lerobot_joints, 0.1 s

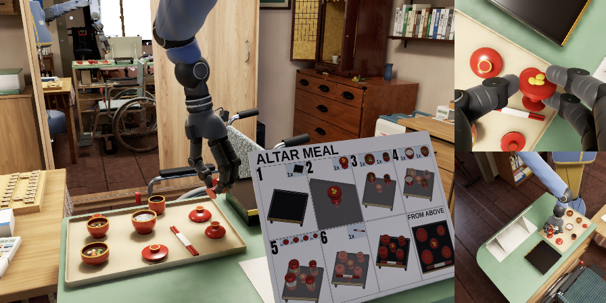R joints 112 21 -130 90 -66 12 -101, 864 -193 126, 7 -18 -98, -25 -96 16, 25, tips 0 -23 176, 15 27 178, -15 24 178. Torso joints 692. Base. Camera 117 -638 502, 83 46 -33, 48 -87 0
{"j1.pos": 112.1, "j2.pos": 21.1, "j3.pos": -130.1, "j4.pos": 90.4, "j5.pos": -66.4, "j6.pos": 12.4, "j7.pos": -100.6, "grip.pos": 17, "thumb_x.pos": 0.0, "thumb_y.pos": -22.7, "thumb_z.pos": 175.8, "index_x.pos": 15.2, "index_y.pos": 26.6, "index_z.pos": 177.8, "middle_x.pos": -15.2, "middle_y.pos": 23.6, "middle_z.pos": 177.6, "t1.pos": 691.6, "forward.pos": 0.0, "left.pos": 0.0, "turn_left.pos": 0.0}

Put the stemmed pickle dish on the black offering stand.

{"j1.pos": 110.5, "j2.pos": 22.6, "j3.pos": -127.7, "j4.pos": 90.7, "j5.pos": -67.5, "j6.pos": 2.0, "j7.pos": -95.4, "grip.pos": 7, "thumb_x.pos": 0.0, "thumb_y.pos": -17.0, "thumb_z.pos": 174.0, "index_x.pos": 15.2, "index_y.pos": 21.4, "index_z.pos": 176.6, "middle_x.pos": -15.2, "middle_y.pos": 18.9, "middle_z.pos": 176.5, "t1.pos": 691.2, "forward.pos": 0.0, "left.pos": 0.1, "turn_left.pos": 0.0}
